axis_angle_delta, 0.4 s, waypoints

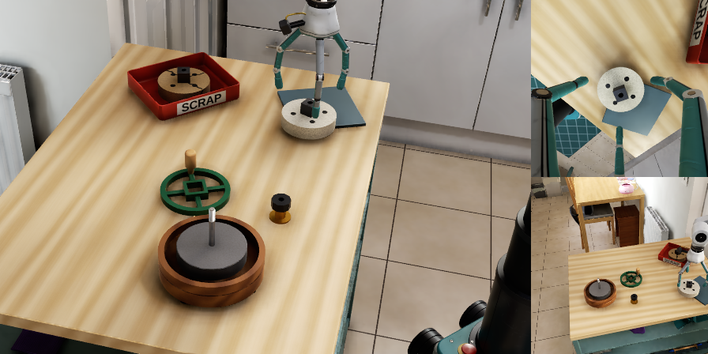R 274 -469 86, 1 0 -100, -51 -86 0, 134, tips 0 -73 199, 63 37 200, -63 37 200. Base. Camera 1166 629 932, -46 -65 -60, -83 55 4

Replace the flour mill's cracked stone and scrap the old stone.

position: 0.3 0.0 -5.9; rotation: -0.01 0.93 0.36 0.7; gripper: 14.1; thumb: 0.0 -0.3 0.0; index: 0.3 0.2 0.0; middle: -0.3 0.1 0.0
base: 0.0 0.1 0.0
